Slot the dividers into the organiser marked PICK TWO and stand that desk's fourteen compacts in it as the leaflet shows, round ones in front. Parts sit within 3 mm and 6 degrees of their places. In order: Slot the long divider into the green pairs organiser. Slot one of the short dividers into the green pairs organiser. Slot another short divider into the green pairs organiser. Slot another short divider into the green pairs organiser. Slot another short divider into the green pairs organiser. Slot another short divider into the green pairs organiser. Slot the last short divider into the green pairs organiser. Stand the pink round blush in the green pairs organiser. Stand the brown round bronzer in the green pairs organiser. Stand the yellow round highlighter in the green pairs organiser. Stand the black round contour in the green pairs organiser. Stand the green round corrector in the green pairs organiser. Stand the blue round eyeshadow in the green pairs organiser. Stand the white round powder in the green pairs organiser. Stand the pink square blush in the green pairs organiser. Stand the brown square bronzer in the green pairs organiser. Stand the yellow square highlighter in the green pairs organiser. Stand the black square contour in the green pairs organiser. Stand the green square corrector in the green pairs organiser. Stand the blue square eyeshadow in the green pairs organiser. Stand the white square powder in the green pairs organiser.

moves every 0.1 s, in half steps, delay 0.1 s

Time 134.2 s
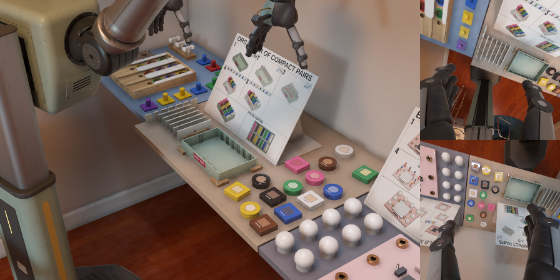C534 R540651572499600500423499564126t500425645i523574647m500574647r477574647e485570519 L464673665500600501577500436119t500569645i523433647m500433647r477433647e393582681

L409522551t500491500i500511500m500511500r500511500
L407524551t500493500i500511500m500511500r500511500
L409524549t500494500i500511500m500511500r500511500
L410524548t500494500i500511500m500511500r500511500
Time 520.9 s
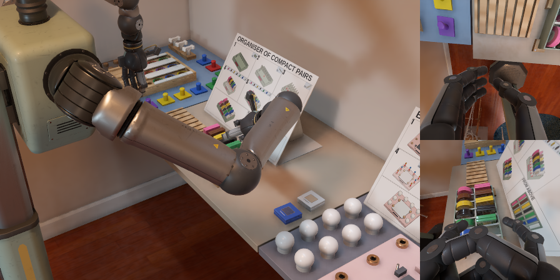C534 R518727603465564568589501546063t500450643i523456548m500531646r477455545e510679488 L436716651500600500554500416010t500515645i523487647m500487647r477487646e374616680

R496498502
R494502506
R489518517500496500500
R483536527500494500500
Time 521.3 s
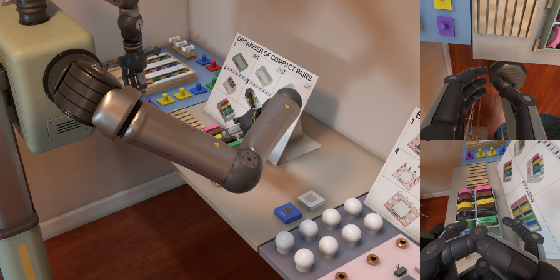C534 R517726604464564567589501546063t500450643i523456548m500531646r477455545e511678489 L436716652500600500554500416010t500515645i523487647m500487647r477487646e374616680

R485548528500494500500
R487552520
R493532507501498498500
hold
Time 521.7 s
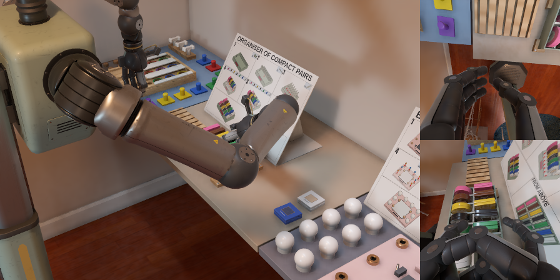C534 R514736610461564566587502550063t500450643i523456548m500531646r477455545e509681496 L436716652500600500554500416010t500515645i523487647m500487647r477487646e374616680

R499498497
hold
R498498499
R498502499
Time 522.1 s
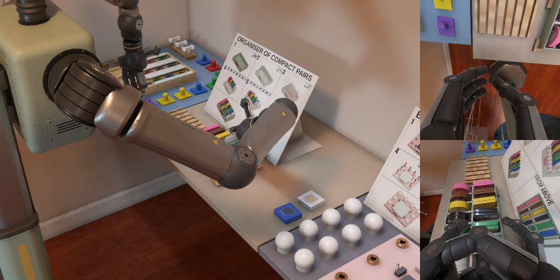C534 R514737610461564566586501550063t500450643i523456548m500531646r477455545e509682496 L436716651500600500554500416010t500515645i523487647m500487647r477487646e374616680

R499506497
R499514497
R497518498
R497516498
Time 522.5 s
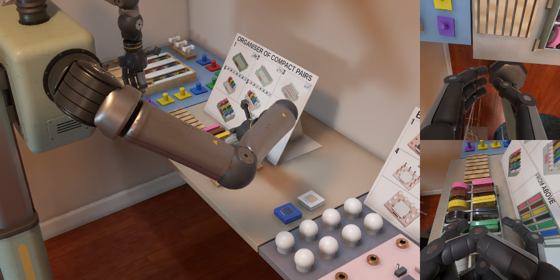C534 R514739610461564566586501550063t500450643i523456548m500531646r477455545e509682497 L436716652500600500554500416010t500515645i523487647m500487647r477487646e374616680

R499512497
R501508498
R498504499
hold
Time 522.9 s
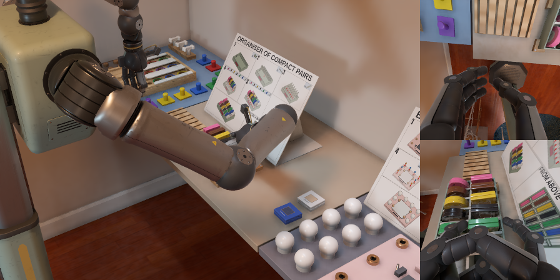C534 R514742610461564566586501550063t500450643i523456548m500531646r477455545e508683497 L436716652500600500554500416010t500515645i523487647m500487647r477487646e374616680

R499500497
R499500497
hold
Rt500501498
Rt500498498
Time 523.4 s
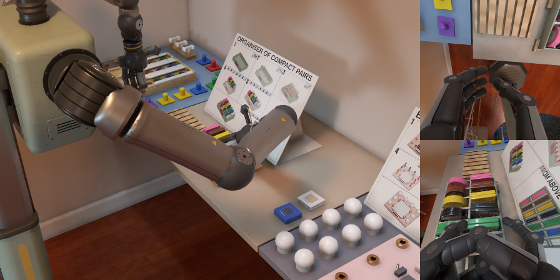C534 R514743610461564566586501550063t500450643i523456548m500531646r477455545e508683497 L436716652500600500554500416010t500515645i523487647m500487647r477487646e374616680

Rm500490500
Rt500505499
Rt500506500m500490500
hold
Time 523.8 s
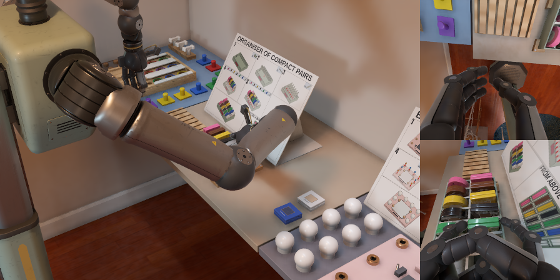C534 R514743610461564566586501550057t500450641i523456548m500525647r477455545e508683497 L436716652500600500554500416010t500515645i523487647m500487647r477487646e374616680

Rt500507499m500494500
Rm500491499
Rt500507499m500488498
Rt500507499m500486496
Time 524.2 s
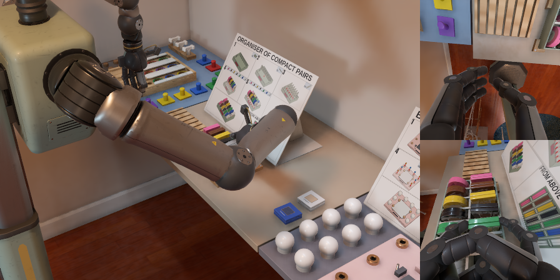C534 R514743610461564566586501550051t500454641i523456548m500523648r477455545e508683497 L436716652500600500554500416010t500515645i523487647m500487647r477487646e374616680

Rm500485495
Rt500508499m500485495
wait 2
Rt500505500m500496499
Rt500506500
Rt500507500m500496499
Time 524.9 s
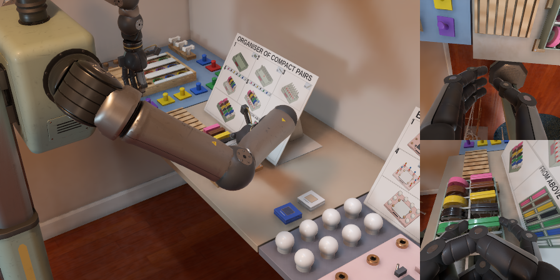C534 R514743610461564566586501550051t500454640i523456548m500523648r477455545e508683497 L436716652500600500554500416010t500515645i523487647m500487647r477487646e374616680

hold
Rt500507500m500495499
Rm500495499
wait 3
R499496497
R499494497
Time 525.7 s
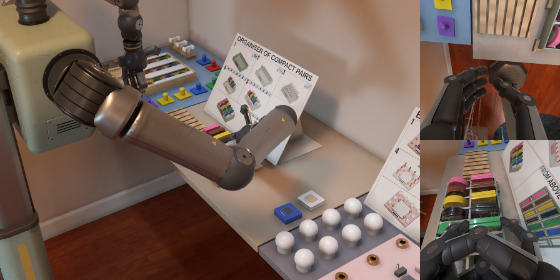C534 R514743610461564566586501550051t500456641i523456548m500525648r477455545e508683497 L436716652500600500554500416010t500515645i523487647m500487647r477487646e374616680

hold
R499496497
hold
hold
hold
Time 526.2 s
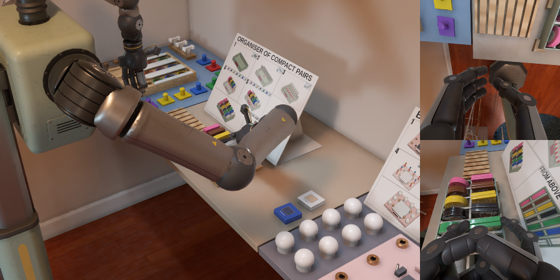C534 R514742609461565566586501550051t500456641i523456548m500526648r477455545e508683497 L436716652500600500554500416010t500515645i523487647m500487647r477487646e374616680

Rt500493500m500504500
Rt500491500
Rt500490500m500504500
Rt500496500m500503500
Rt500502500m500502499
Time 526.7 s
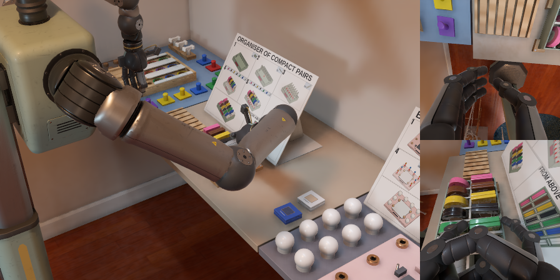C534 R514742609461564566586501550062t500449641i523456548m500529648r477455545e508683497 L436716652500600500554500416010t500515645i523487647m500487647r477487646e374616680

Rt500504500m500501499
hold
Rt500503500
Rm500500499
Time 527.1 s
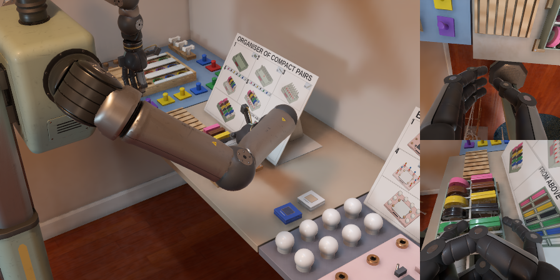C534 R514742609461564566586501550061t500452641i523456548m500530647r477455545e508683497 L436716652500600500554500416010t500515645i523487647m500487647r477487646e374616680

Rt500501500
Rm500501499
hold
R498496499t500498502
R498486499
R499476497
R501474494t500499501
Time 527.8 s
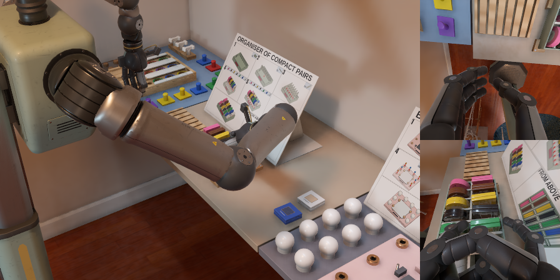C534 R514740609461564566586501550063t500450642i523456548m500531646r477455545e508683497 L436716652500600500554500416010t500515645i523487647m500487647r477487646e374616680

R503476492
R503478488
R506484483
R512486477t500501499
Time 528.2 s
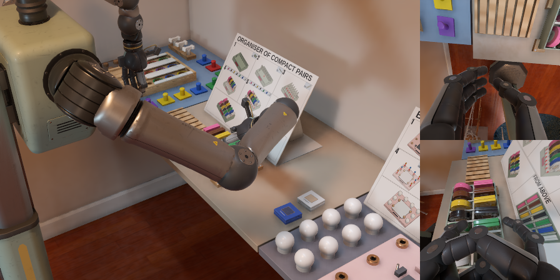C534 R515736608461565566586501550064t500450643i523456548m500531646r477455545e509682495 L436716652500600500554500416010t500515645i523487647m500487647r477487646e374616680

R514488473
R511490479
R507494485
R503496492
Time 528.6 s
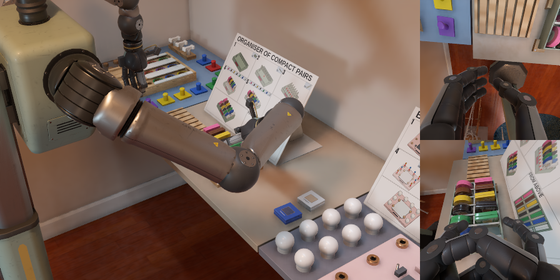C534 R517734603461564566586501550063t500451642i523456548m500531646r477455545e510680491 L436716651500600500554500416010t500515645i523487647m500487647r477487646e374616680

R500498496
R499498497
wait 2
R503498488498494492500
R509498475496488483500
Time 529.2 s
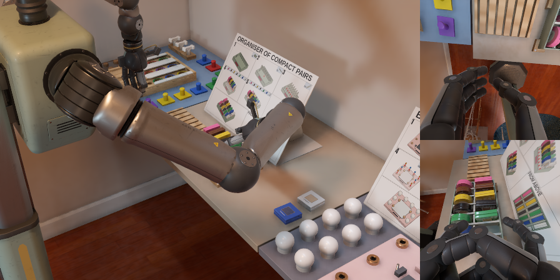C534 R518734603461564566586501550063t500451642i523456548m500531646r477455545e510680491 L436716652500600500554500416010t500515645i523487647m500487647r477487646e374616680

R516498458495476471500e520464491
R520500444492468460500
R524500439490464456500
R522502438490462456500
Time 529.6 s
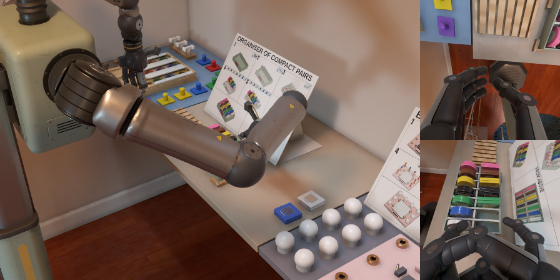C534 R522734594466575557576486564063t500451642i523456548m500531646r477455545e513673488 L436716652500600500554500416010t500515645i523487647m500487647r477487646e374616680

R525500438490462456500
R524500439488464455500
R522500438489464453500
R522502438491464454500
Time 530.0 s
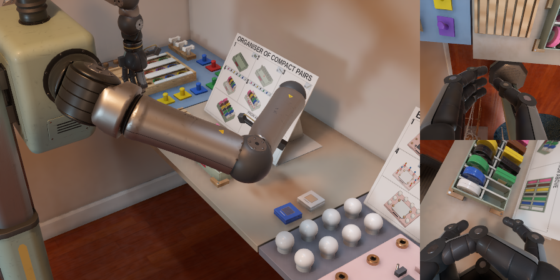C534 R527735581479588543547470583063t500451642i523456548m500531646r477455545e516666482 L436716651500600500554500416010t500515645i523487647m500487647r477487646e374616680

R522502438490464456500
R522502438490464456500
R523502437491462454500
R520502437490462456500
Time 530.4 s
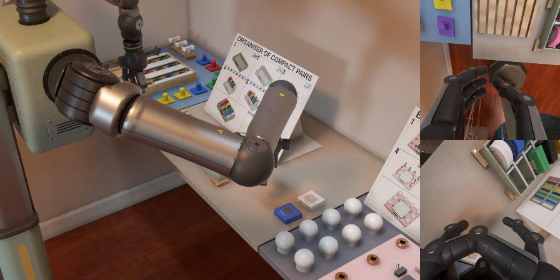C534 R533736568500594534511466593063t500451642i523456548m500531646r477455545e515662472 L436716651500600500554500416010t500515645i523487647m500487647r477487646e374616680

R520504437488464455500
R521504436491464454500
R522504438491464454500
R521504440491466457500
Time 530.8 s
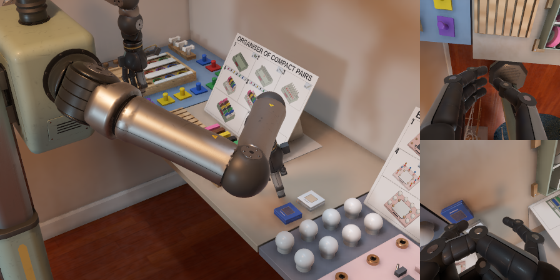C534 R539737554523592530474476593063t500451642i523456548m500531646r477455545e511659459 L436716651500600500554500416010t500515645i523487647m500487647r477487646e374616680

R516502451493472465500
R511502464494480475500
R504500482497488486500
R503500492500494493500
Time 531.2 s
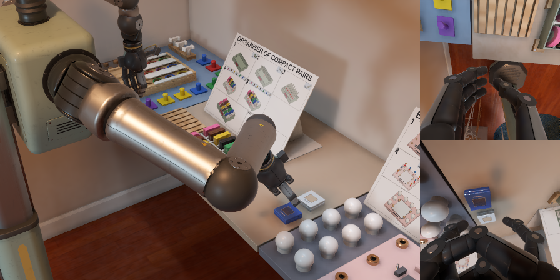C534 R543737543540586532450491586063t500451642i523456548m500531646r477455545e505656447 L436716651500600500554500416010t500515645i523487647m500487647r477487646e374616680

R500500496
hold
hold
hold
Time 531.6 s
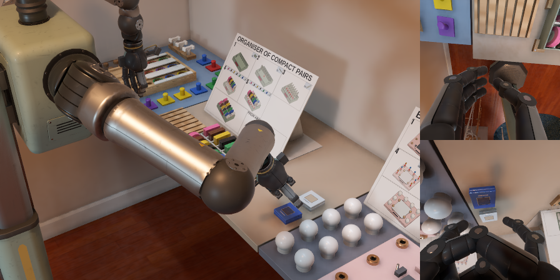C534 R544738542542585533448493585063t500451642i523456548m500531646r477455545e504655445 L436716651500600500554500416010t500515645i523487647m500487647r477487646e374616680

hold
R498498499498500499500
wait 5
R497498501
hold
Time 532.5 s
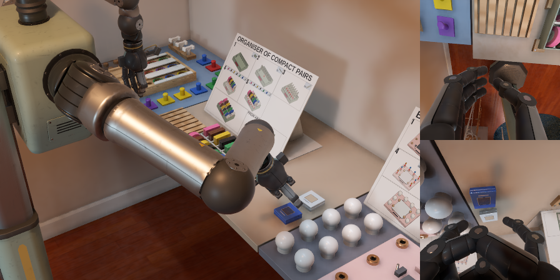C534 R544738542542585532448493585063t500451642i523456548m500531646r477455545e504655445 L436716651500600500554500416010t500515645i523487647m500487647r477487646e374616680

hold
hold
R496506500
R490514496
R486528492e498502496
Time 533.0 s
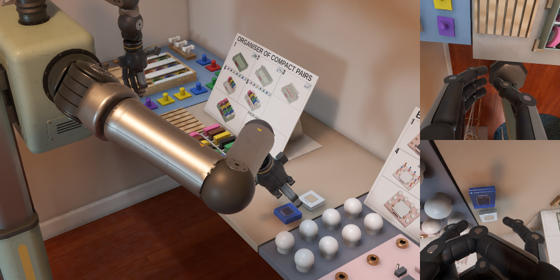C534 R544738542542585532448493585063t500451642i523456548m500531646r477455545e504656446 L436716651500600500554500416010t500515645i523487647m500487647r477487646e374616680

R483536489
R485542490
R484544492
R490536496
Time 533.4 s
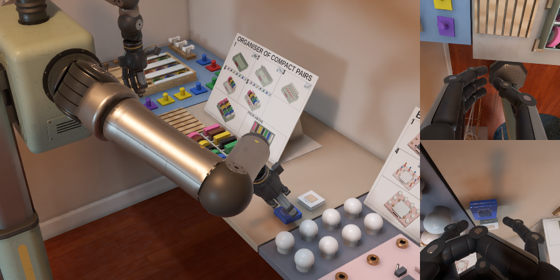C534 R541746540542585532448494585063t500451642i523456548m500531646r477455545e503657445 L436716651500600500554500416010t500515645i523487647m500487647r477487646e374616680

R497528498
R498518499
R498512499
R498506499
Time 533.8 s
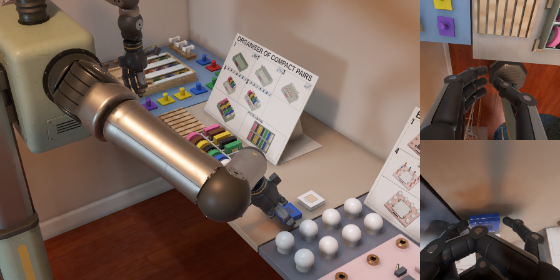C534 R540753540542585532448494585063t500451642i523456548m500531646r477455545e502660445 L436716651500600500554500416010t500515645i523487647m500487647r477487646e374616680

Rt500501500
Rt500502498
R497502501502500501500t500500498
R497502501t500499498
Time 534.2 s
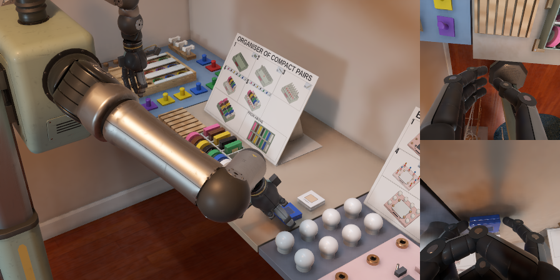C534 R540753540543585532448494585062t500451642i523456548m500531646r477455545e502660445 L436716651500600500554500416010t500515645i523487647m500487647r477487646e374616680

Rt500500498
Rt500499500m500492500
Rt500510499m500491501
Rt500514500m500491501
